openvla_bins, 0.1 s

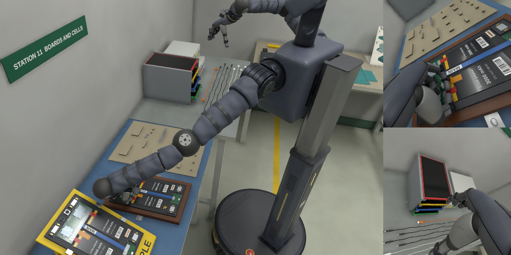R 132 -429 1438, -4 79 61, -67 -47 57, 96, tips 15 -12 123, 21 106 124, 4 106 125, -13 107 122, -28 104 102. L -241 285 1151, 9 77 63, -15 63 -76, 0, tips 19 -36 106, 23 -55 108, 6 -44 68, -10 -41 60, -22 -40 55. Base. Camera 957, 5 -79 -61

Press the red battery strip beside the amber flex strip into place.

128 128 128 128 128 128 255 128 128 128 128 128 128 128 128 128 128 128 128 128 128 128 128 128 128 128 128 128 1 128 128 128 128 127 129 128 128 128 128 126 131 128 128 128 128 128 128
